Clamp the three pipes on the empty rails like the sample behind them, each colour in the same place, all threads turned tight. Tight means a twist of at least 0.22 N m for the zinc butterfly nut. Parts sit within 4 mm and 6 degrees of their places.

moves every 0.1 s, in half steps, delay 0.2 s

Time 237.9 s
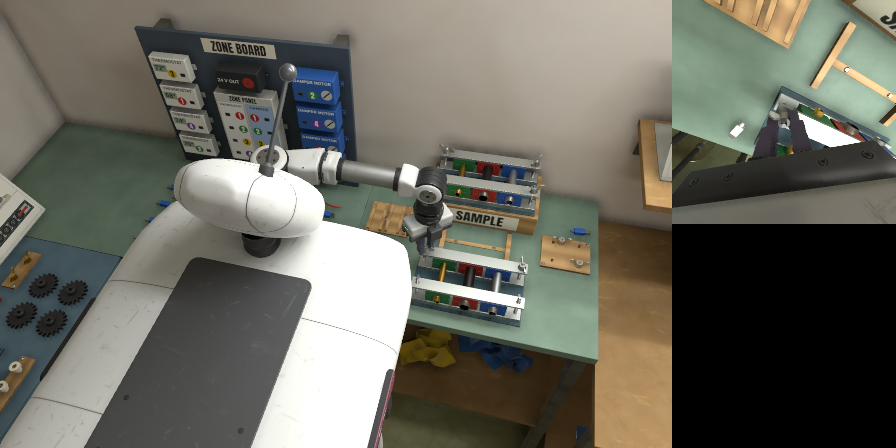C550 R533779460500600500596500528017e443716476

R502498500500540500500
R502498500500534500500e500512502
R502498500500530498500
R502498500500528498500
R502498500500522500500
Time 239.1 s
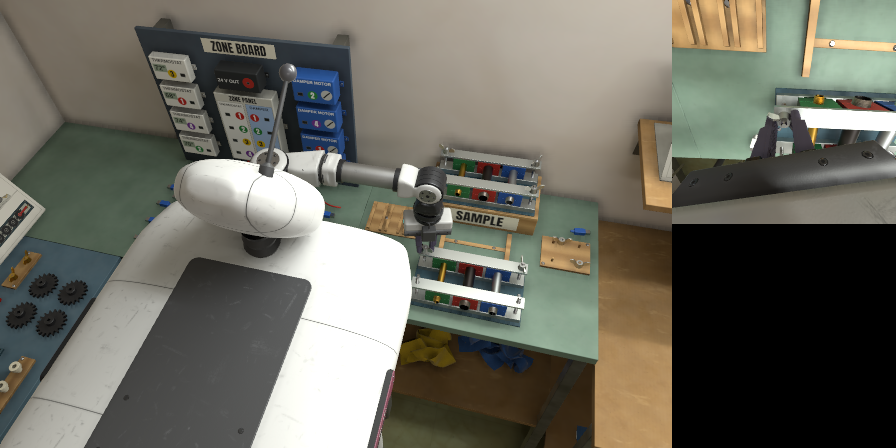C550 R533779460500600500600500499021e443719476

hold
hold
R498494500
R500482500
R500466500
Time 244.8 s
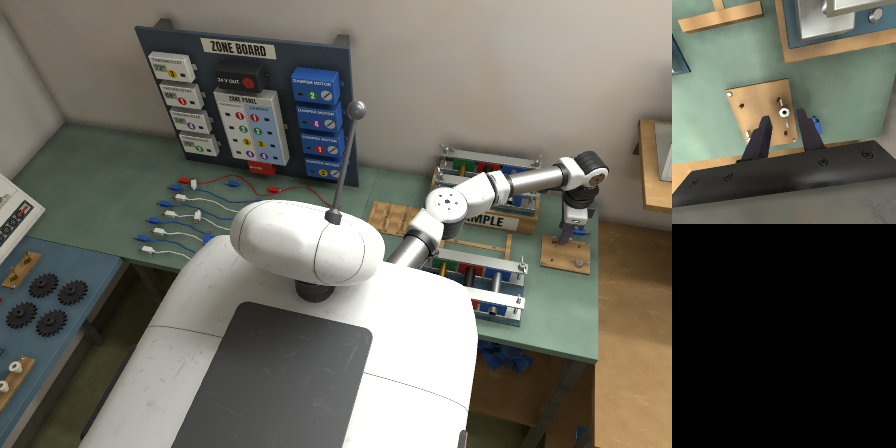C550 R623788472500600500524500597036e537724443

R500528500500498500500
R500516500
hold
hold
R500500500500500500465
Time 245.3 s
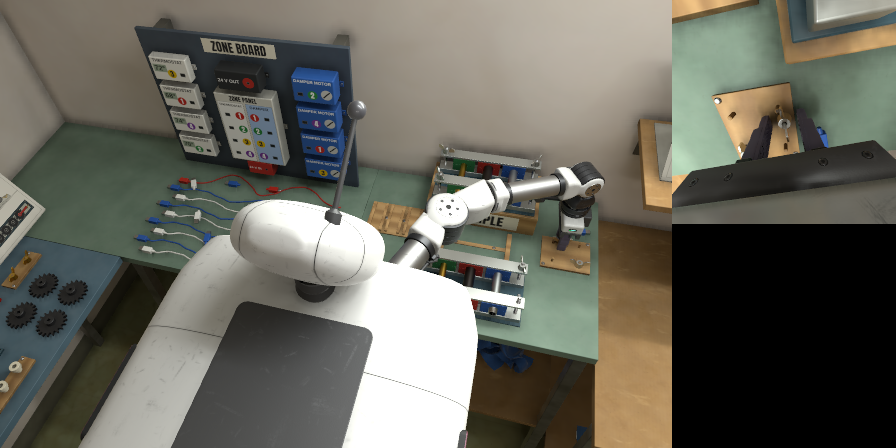C550 R623794472500600500523500597036e538728442

hold
hold
hold
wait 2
R500496502
R500480502
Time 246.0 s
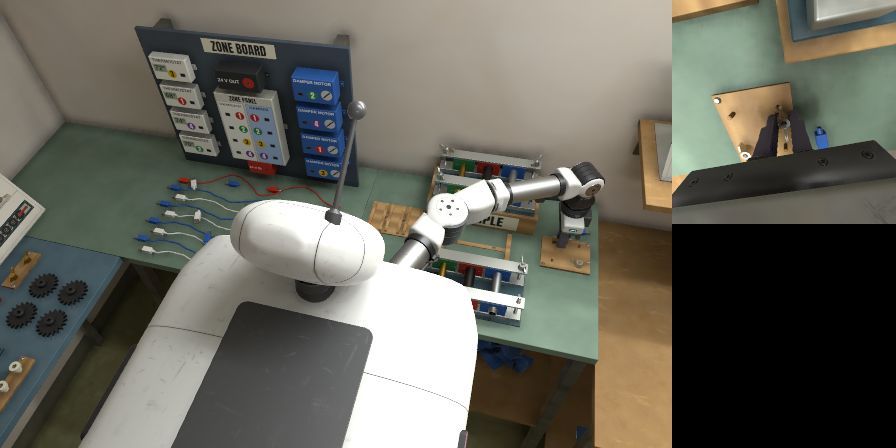C550 R623794472500600500523500597017e538728442

R498458500
R491432496500504500500
R477414491500508500500
R452412482500514500500
R430424474498518500500
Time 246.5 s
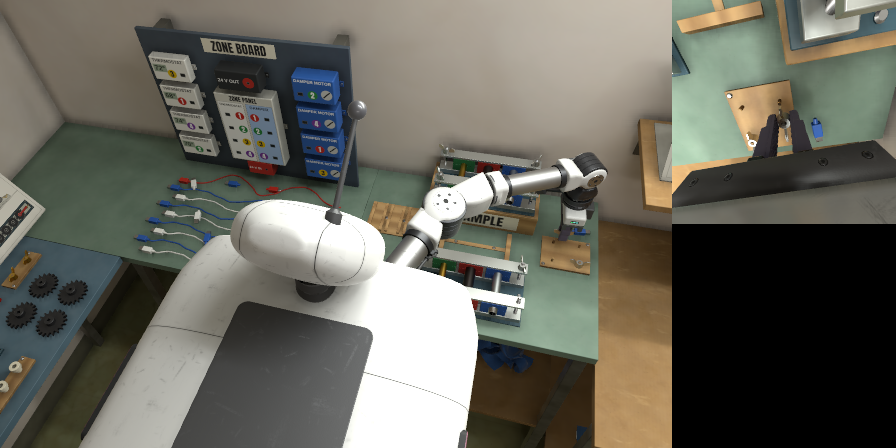C550 R621782472500600501526499597017e534721445

R411448466498524500500
R399470462498528502500
R394484459500530502500
R394490459498530502500
R394494459498530500500
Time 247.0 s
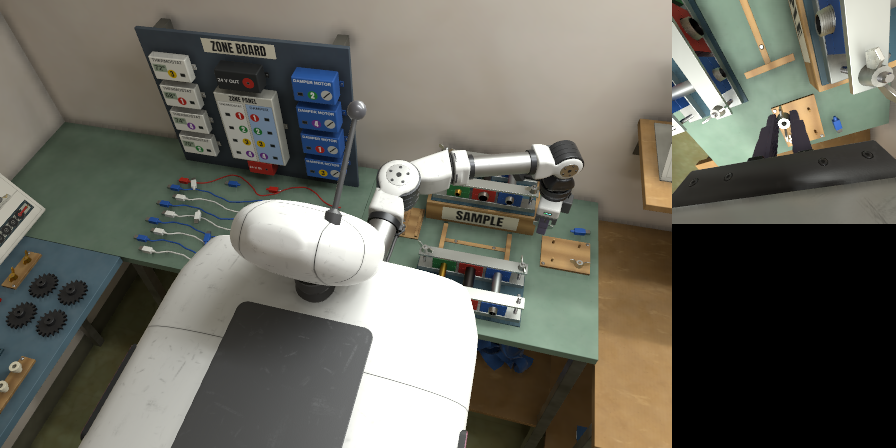C550 R599769464500600501545499589017e508711455

R394496461498530502500
R394494459498530502500
R394494459498530502500
R394494459498530500500
R392494458500530500500
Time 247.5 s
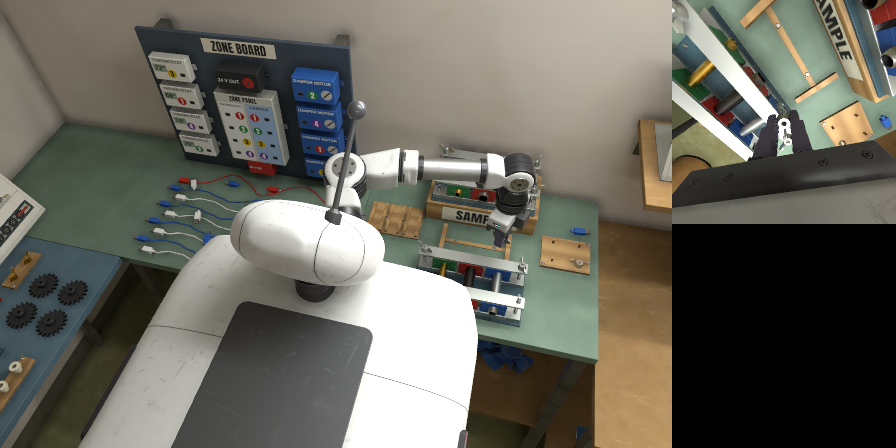C550 R572767454501600500567499574017e481708458

R392494458500530502500
R394494459498530502500
R394496461498530502500e398516472
R396496461498530500500
R403500463500528500500
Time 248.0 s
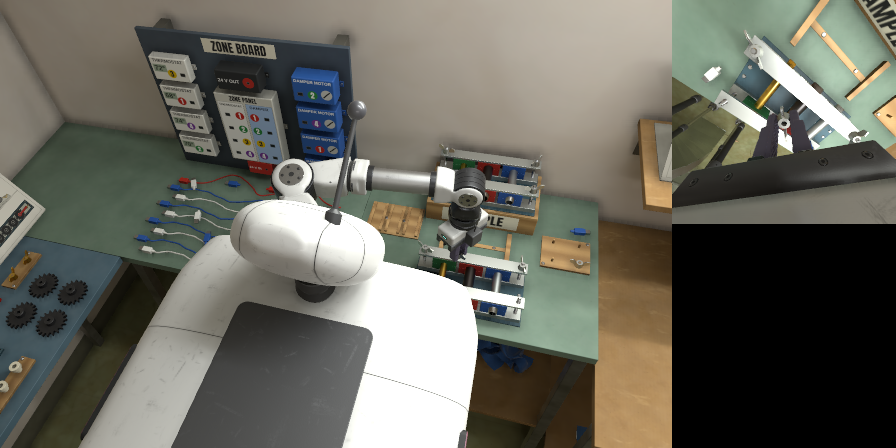C550 R545766444500600500584499554017e454708453

R417506467500524502500
R441512478498518502500
R466514487498510500500
R485510495
R494504497500502500500
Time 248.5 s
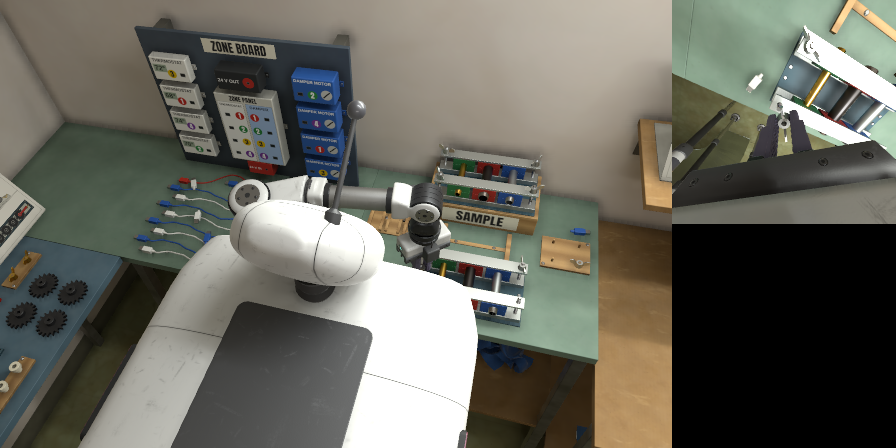C550 R526767437500600500592500538017e435712444

R500500500
hold
hold
hold
R499508504492500498500
R498514508487500495500
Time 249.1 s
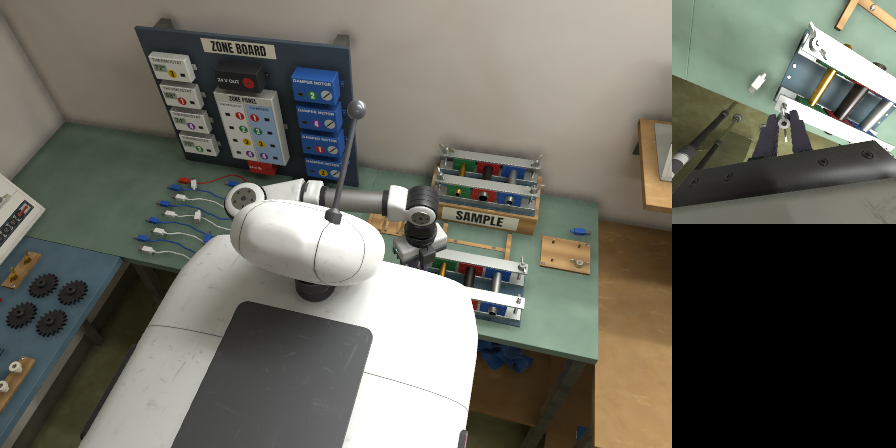C550 R526768437500600500593500537017e435713444

R499518506489500496500
R500518502
R500516500
R500512500
R500510500
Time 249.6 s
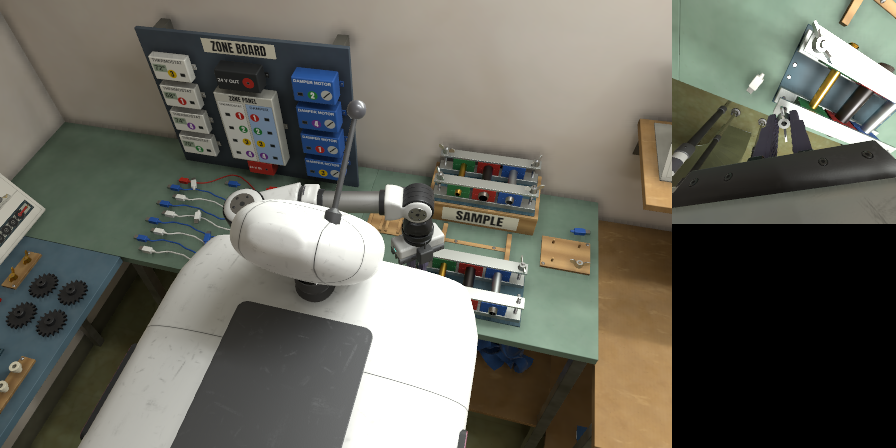C550 R525772438503600493593500537017e433718444

R500508500
R500506500
hold
hold
hold
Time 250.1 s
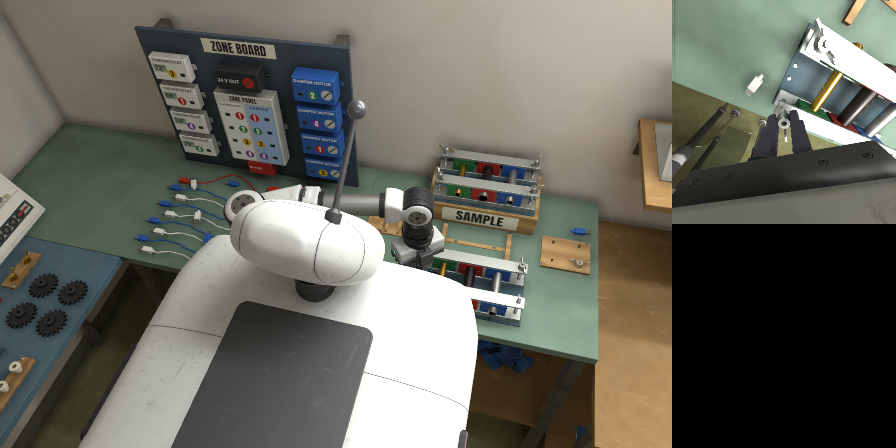C550 R525774438502600493593500537017e433719444

R500506500
R500512500
R500514500
R500518500500500500533
hold
R500516498
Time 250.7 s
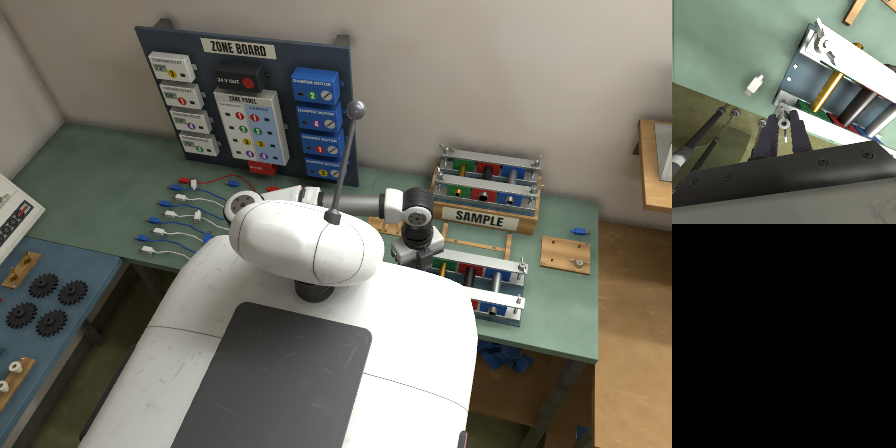C550 R525774438503600494593500538017e433719444

hold
hold
hold
R500500500
hold
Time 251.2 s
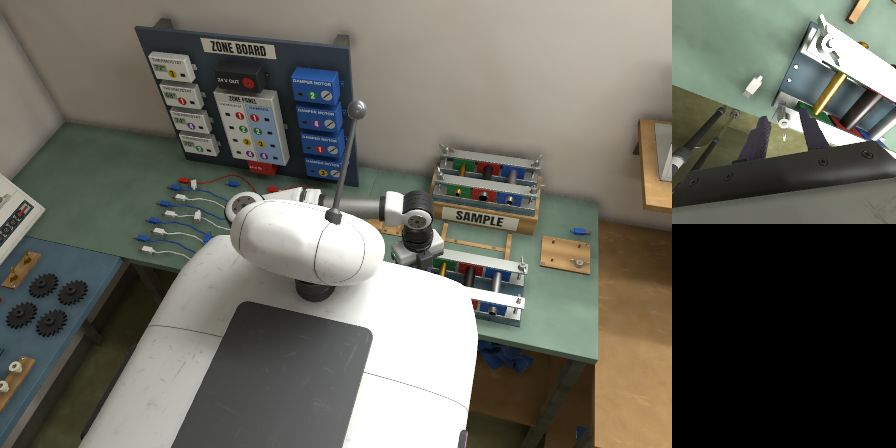C550 R525777438503600494593500537050e433720444

hold
R500502498507500504500
R502504498513500505500
R510504522511502504500
R521504551504506501500
R535502550500508500500
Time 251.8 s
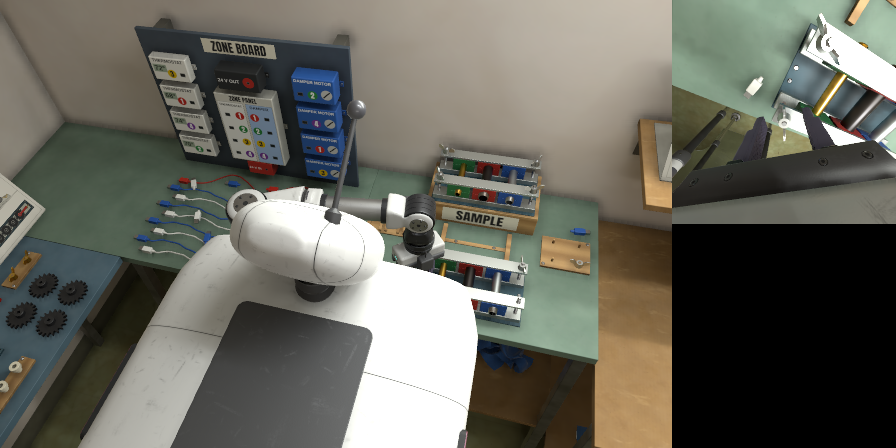C550 R526777437501600499593500537050e435718445

R550500526500508500500
R553498490500508500500
R548500463500508500500
R525500444500510498500
R500500437500510498500
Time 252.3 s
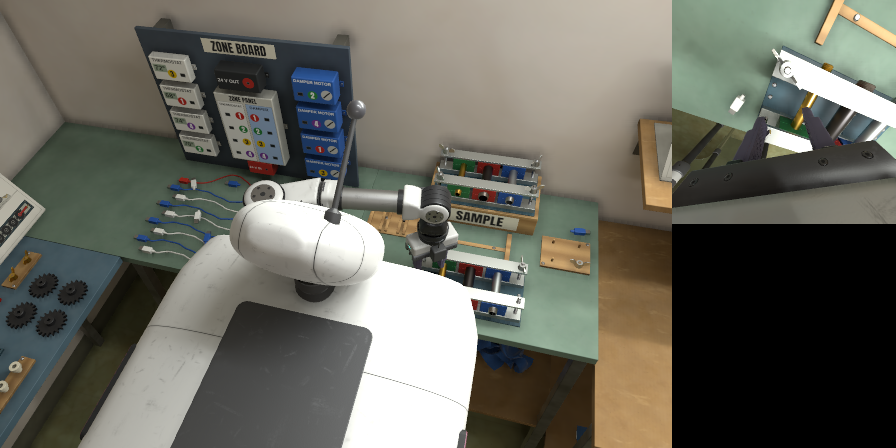C550 R536777443500600500595500531050e446717451

R471498451500508500500
R452500476500508500500
R449500512500508500500
R456500538500508500500
R483500556500508502500
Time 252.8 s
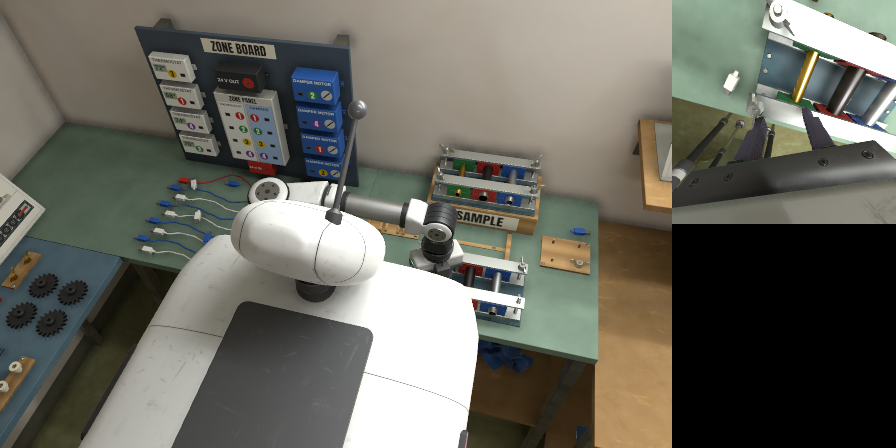C550 R531777434501600500598499522050e440717448

R509500559500508502500
R537502540500508500500
R551500512500508500500
R551500477500508500500
R538500452500508500500
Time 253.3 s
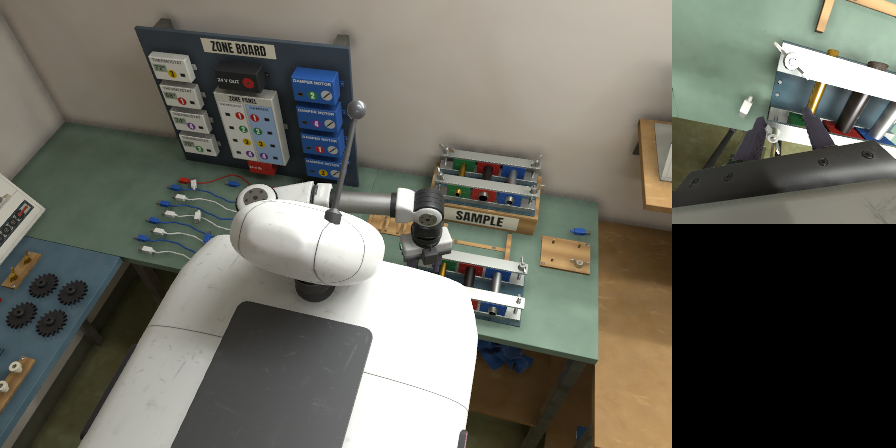C550 R532777444500600500599500516051e443718450

R510500437500510498500
R483498440500510498500
R461498462500508500500
R449500490500508500500e444514475
R453502523500508500500e442518472
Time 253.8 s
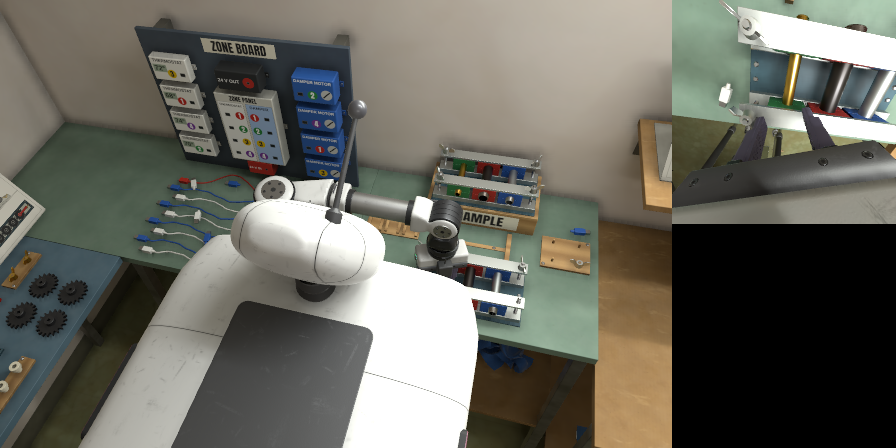C550 R536777432501600500600499508050e445717451

R468500549500508500500e460512478
R497500558500508502500
R522500553500508502500
R545500529500508500500
R553500498500508500500
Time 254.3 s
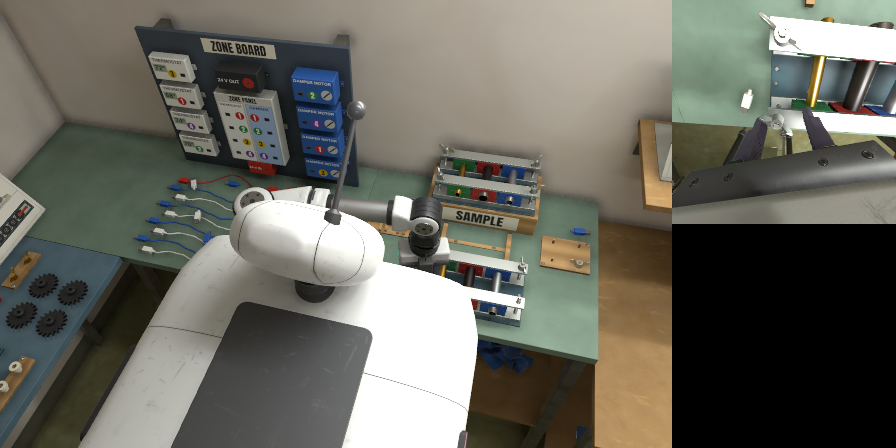C550 R529777440500600500600500500050e439720448

R544500464500508500500
R524500441500508500500
R494500438500508498500
R470500445500510498500
R452500474500508500500
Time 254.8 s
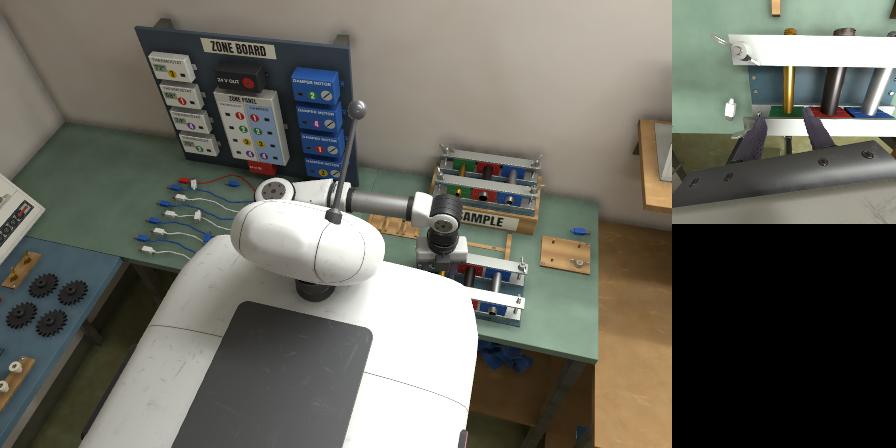C550 R538777435500600500600500493050e448719452

R448500504500508502500
R460500537498508502500
R481500555498508500500
R511500557500508500500
R536500546502508500500
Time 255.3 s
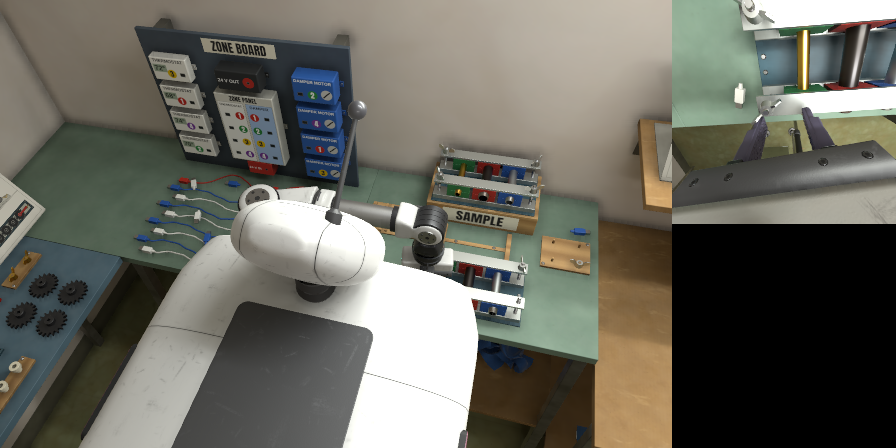C550 R528777434500600499599499485050e437720447

R552500516502508500500
R550500483500510500500
R534500454500510500500
R510500437500508500500
R479500441500508500500
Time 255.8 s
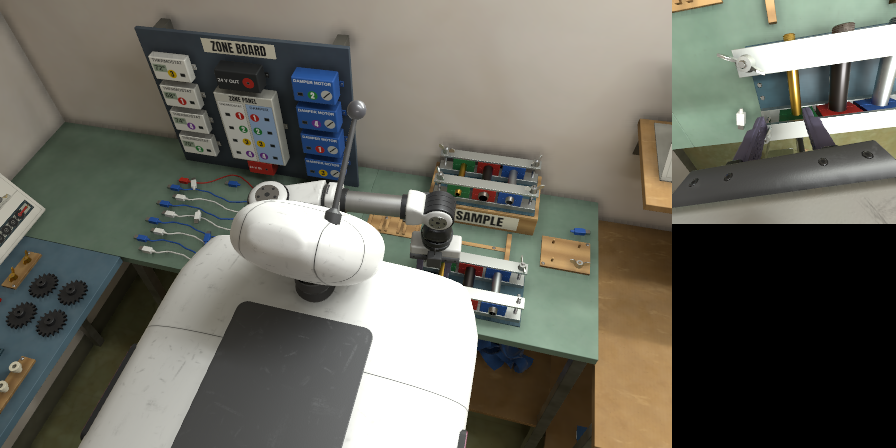C550 R538777437500600500597500477050e448719452

R460500453500508500500
R466500475
R485500491
hold
hold
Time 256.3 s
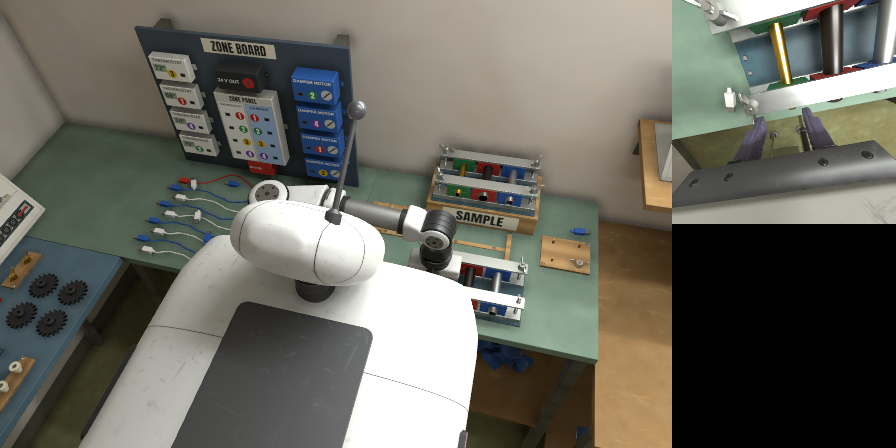C550 R532777428500600500596500472050e444719450

hold
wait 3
R498480502
R503460507500498500486
R521450529500488500500
R544456554500476500500
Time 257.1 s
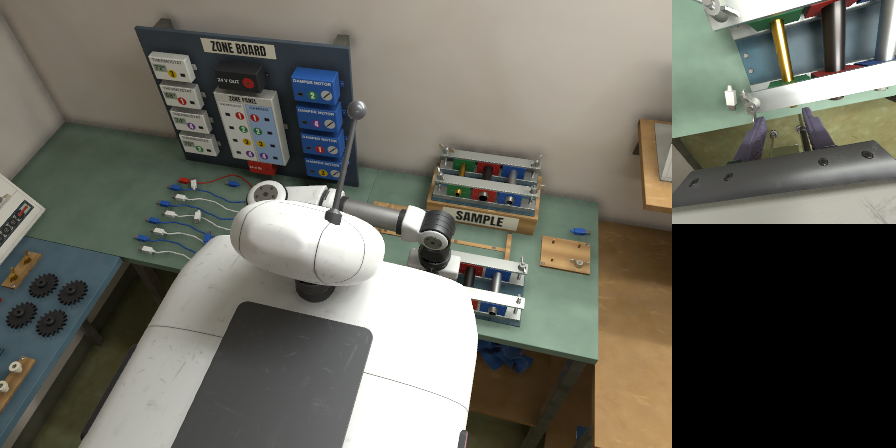C550 R532775428500600500596500472050e444717450

R561474571500466500500
R570494577500460500500e560496524
R573506574500460500500
R576512568500460498500
R578514558502460498500
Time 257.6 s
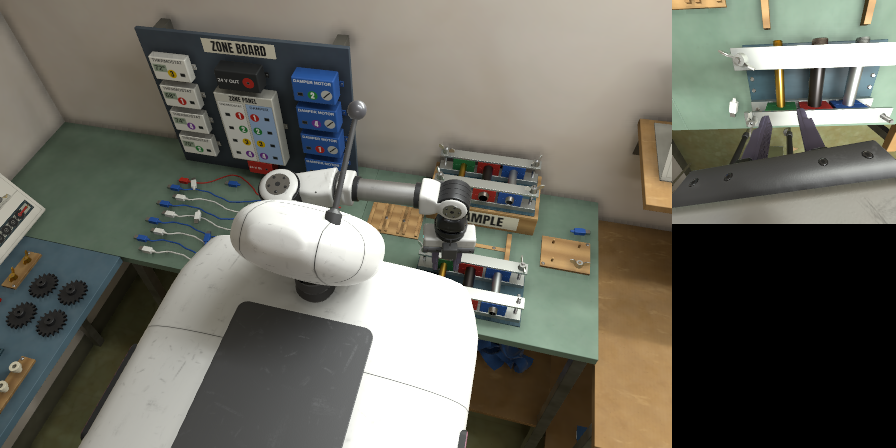C550 R546768443500600499600500498036e457714455

R579514552502458500500
R583512547502460500500
R584514541500460498500
R585514533500460498500
R586514527502458500500
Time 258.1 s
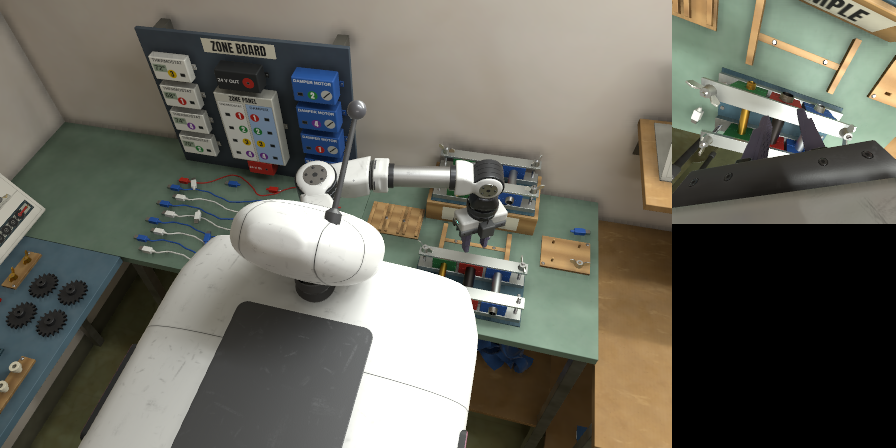C550 R566771457500600500595500533036e477714459

R590512520502460500500
R591514514502460498500
R592514508500460498500
R593514502500460500500
R597512495502460500500
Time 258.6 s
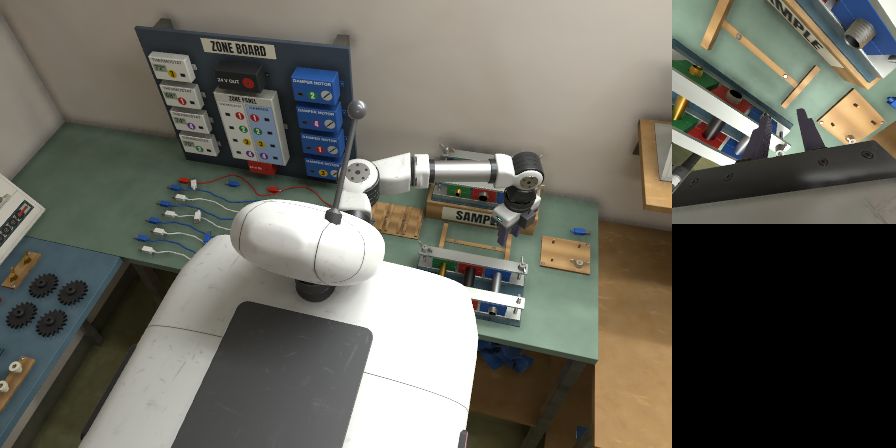C550 R588774462500600500577500564036e500715458

R598512489502460498500
R600514481502460498500
R601516475500460498500
R595520472500462500500
R585522472500468500500
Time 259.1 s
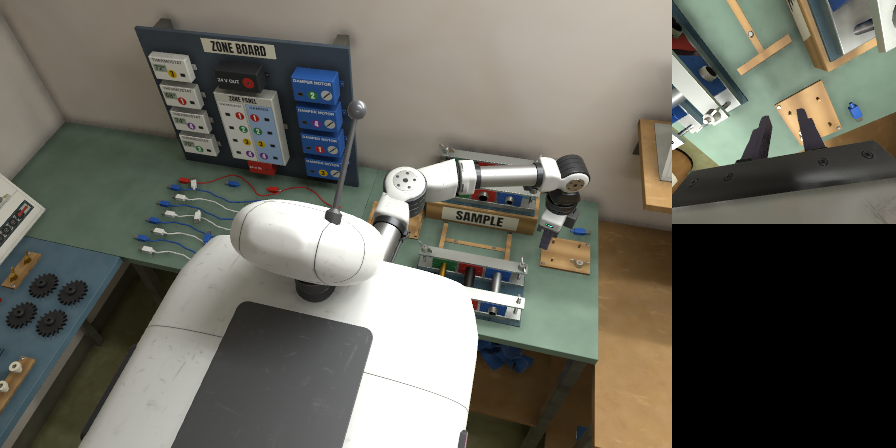C550 R613777459500600500550500587036e525718450

R562522477502478498500
R538520485502486498500
R515514495
hold
hold
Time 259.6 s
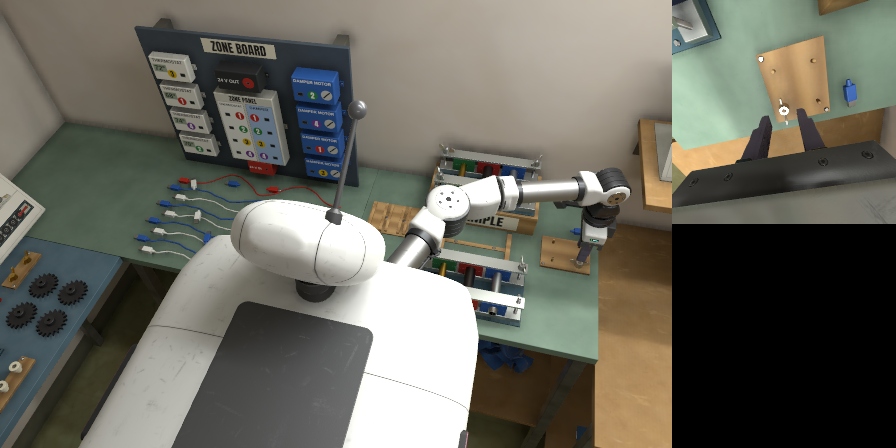C550 R629782454500600500530500596036e539721441

hold
R500514498
R500528498
R500540500
R500542500
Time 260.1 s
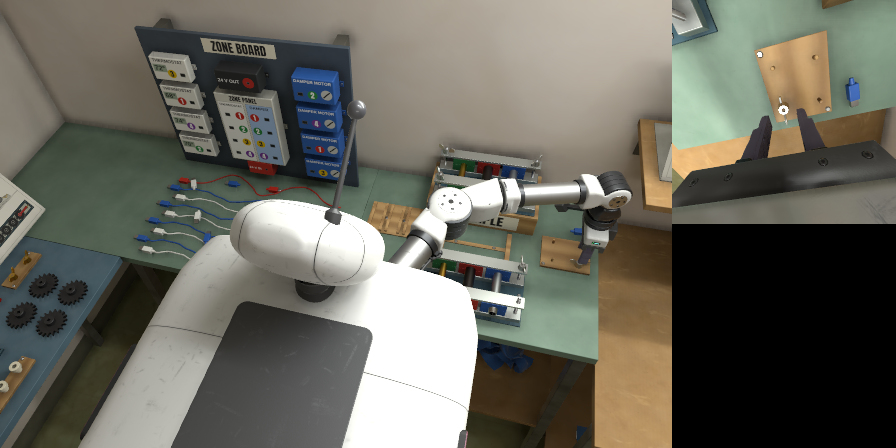C550 R629785453500600500530500596036e539723441

R498540500
R500530500500500500464
R500516500
hold
hold
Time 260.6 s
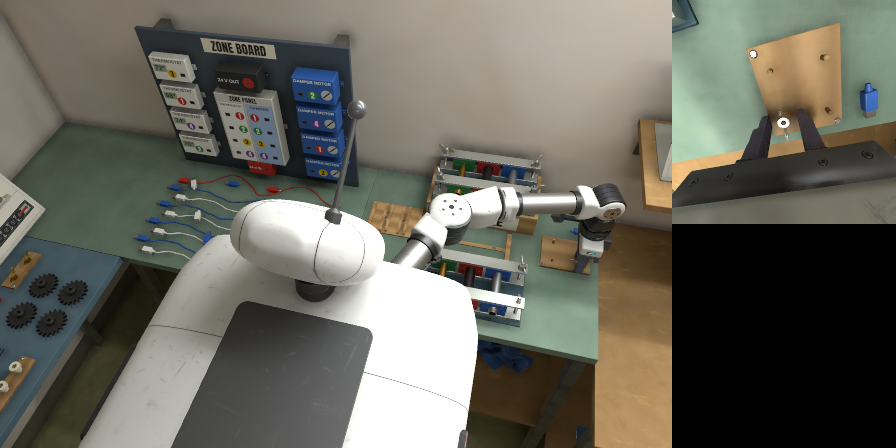C550 R629794453500600500530500595036e539727441

hold
hold
R500496500
R500480500
R494462497500494500500
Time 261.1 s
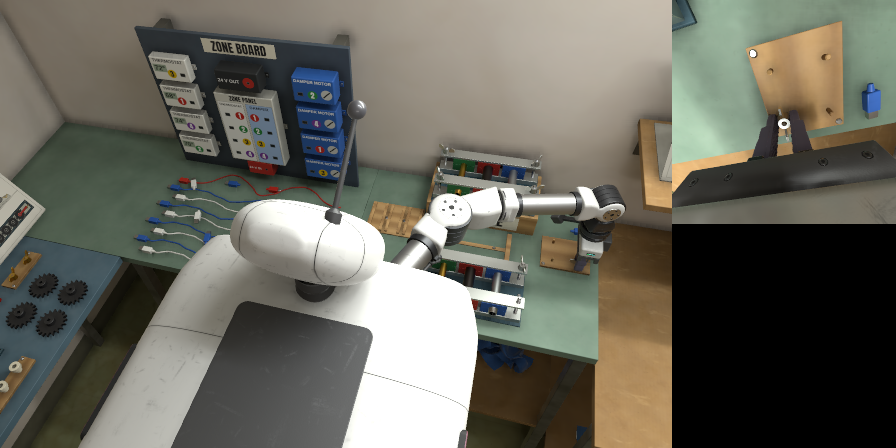C550 R629794453500600500530500595017e539727441

R475444481500472500500
R452434464500446500500
R430434450500426500500
R421440444498414500500
R418448439498408500500
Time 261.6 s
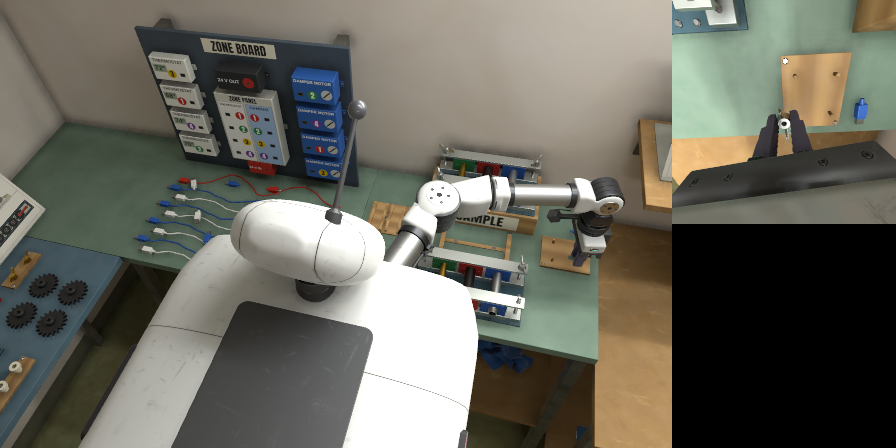C550 R621780447501600501498499600017e529718447

R416452439498408502500
R416452439498408502500
R416454439498408502500e433452511
R416458439500408502500e438454506
R418466439500410502500
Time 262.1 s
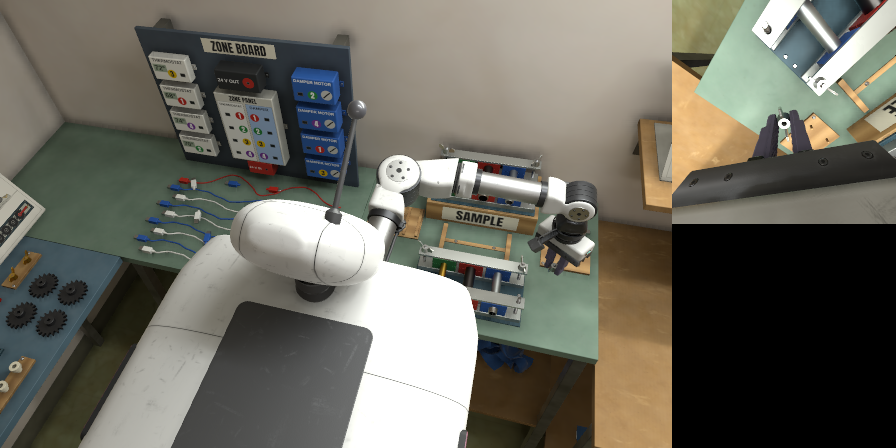C550 R600767432501600500426501568017e510705453

R425486445498418502500
R436506453498430502500e458500508
R459522470498454500500e475528513
R483528484500478500500
R495520495500492500500
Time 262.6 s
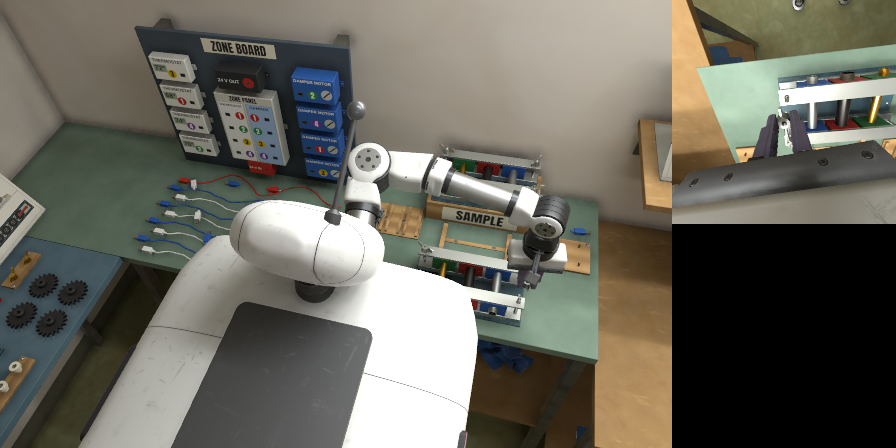C550 R583765420501600500401501510017e498701455

hold
R500502500
hold
hold
hold
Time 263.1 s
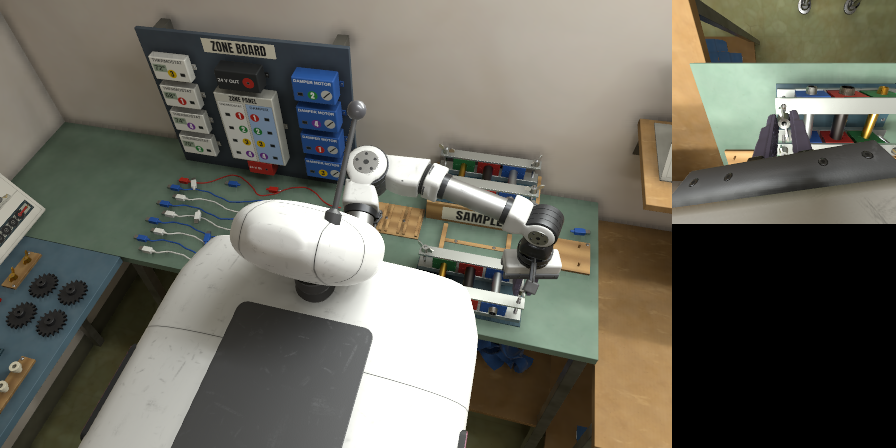C550 R582768419501600500400501507017e498702455

hold
hold
R502500500
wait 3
R500508500
R498516498
R498522498
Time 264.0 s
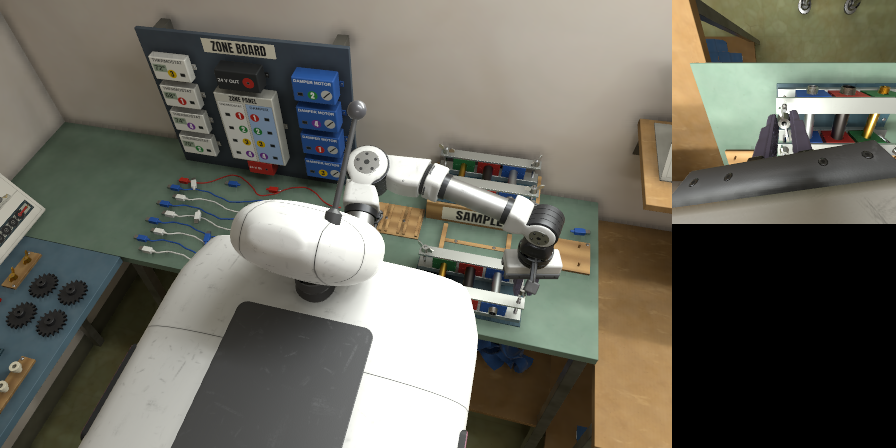C550 R582769419501600500400501507017e498702455

R500522500
R500518502
R500514500
R500510500
R500508500
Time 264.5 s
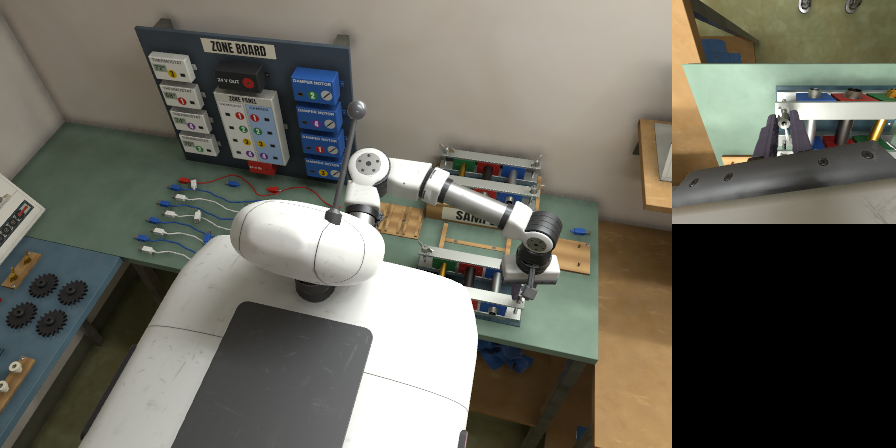C550 R582774419501600500400501507017e499704456

hold
R500502500
hold
hold
R500506500
R500512500
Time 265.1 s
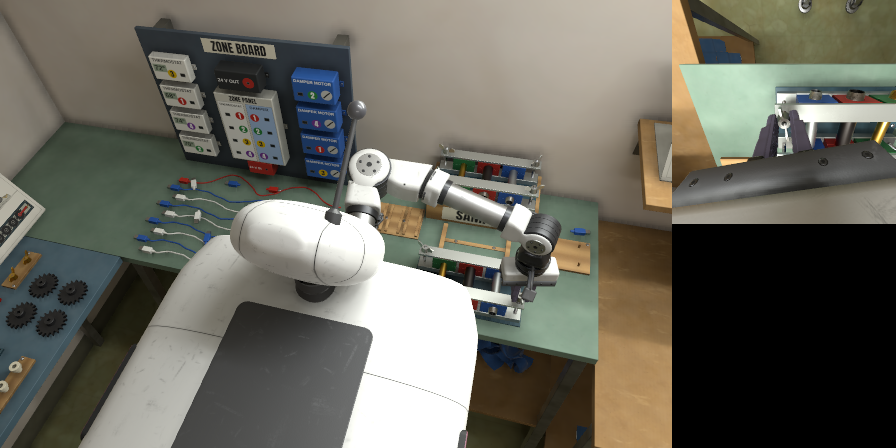C550 R582775419501600500400501507017e499705456

R500514500
R500512500500500500533
hold
R500502500
hold
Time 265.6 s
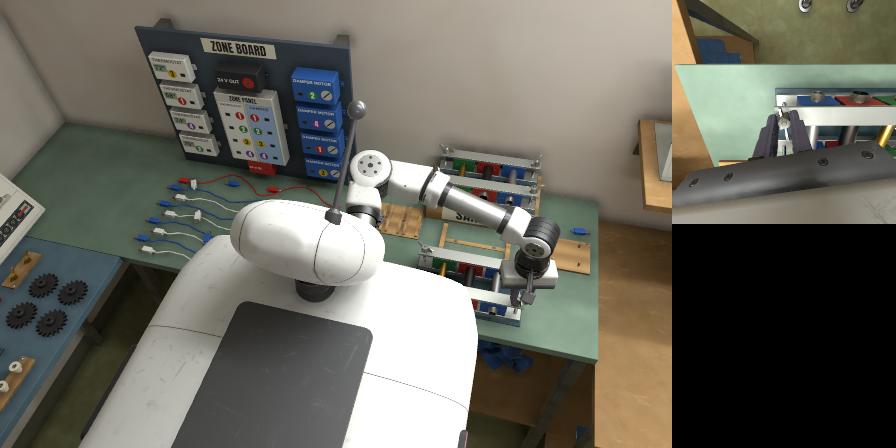C550 R582778419501600500400501507026e499706456

hold
hold
R504500503
R518500522
R537500540
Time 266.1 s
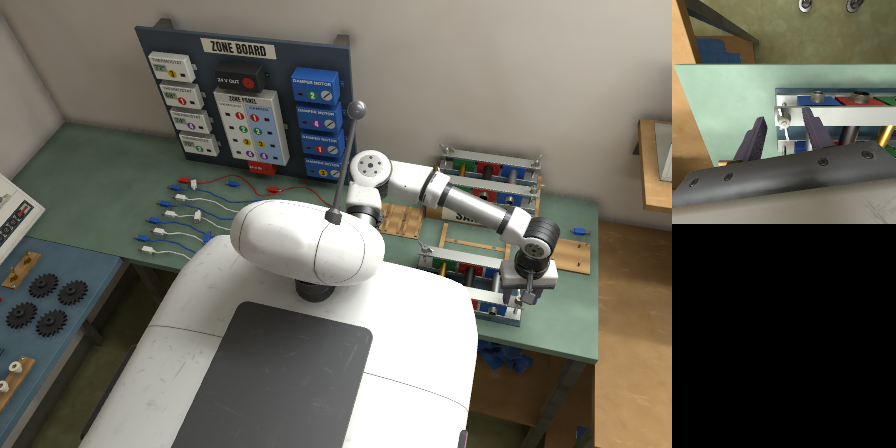C550 R582777419501600500400501507050e499706456

R551500532
R553500508
R545500478
R533500458500498500500
R509500443
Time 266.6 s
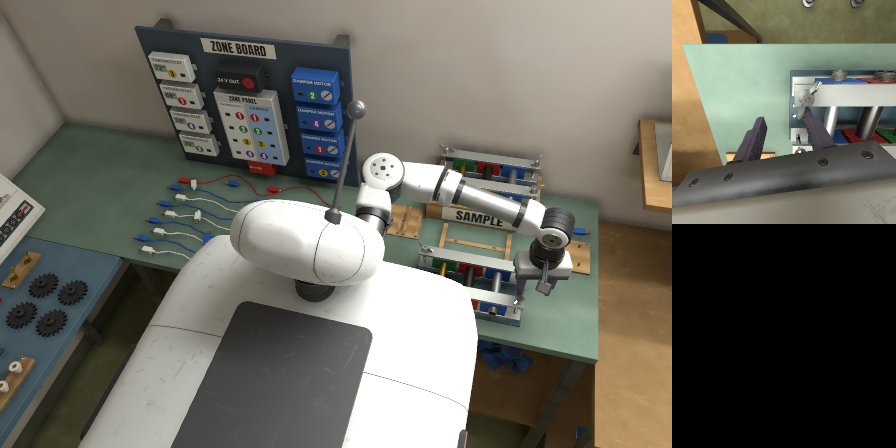C550 R593777423500600500400500507051e508708455

R487498442
R463498458
R452500484
R452500517500498500500
R464500540
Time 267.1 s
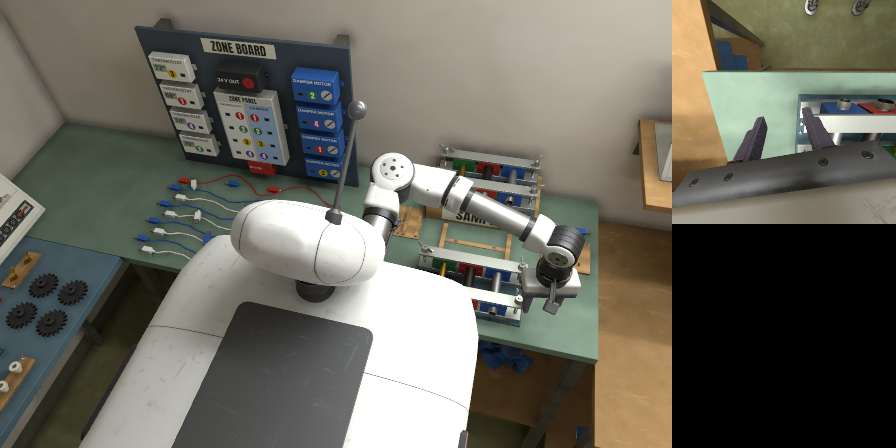C550 R589777413501600500400501506050e508706454

R485500556
R509500559
R532502547
R546502523
R549500491
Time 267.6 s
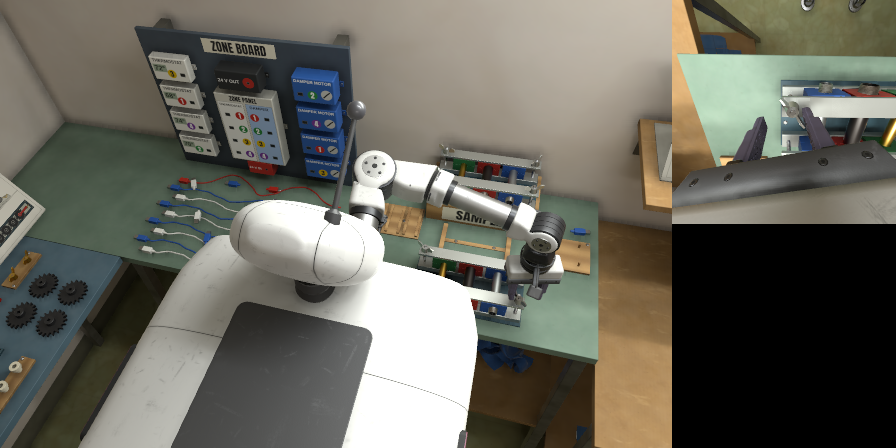C550 R587777424500600500400501505050e502706456

R541498465500498500500
R521500445e534504490
R496500440
R471500449
R456498473
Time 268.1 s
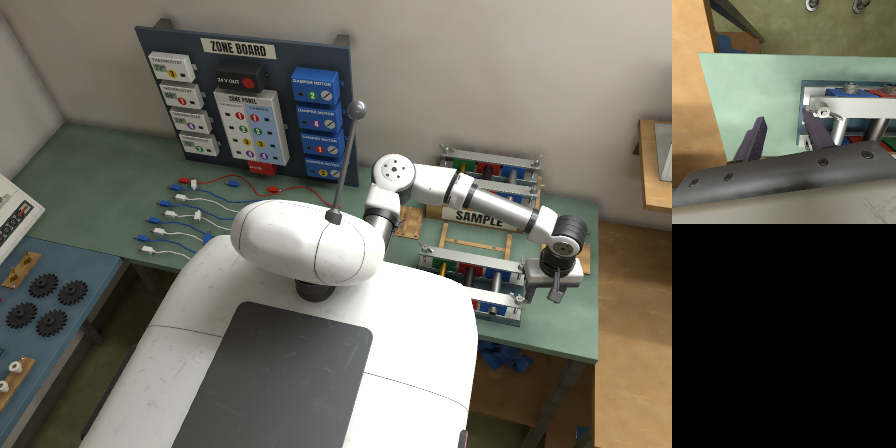C550 R594778416500600500400500504050e511707453

R452500505500498500500
R457500532
R475500552
R498500561
R524500552
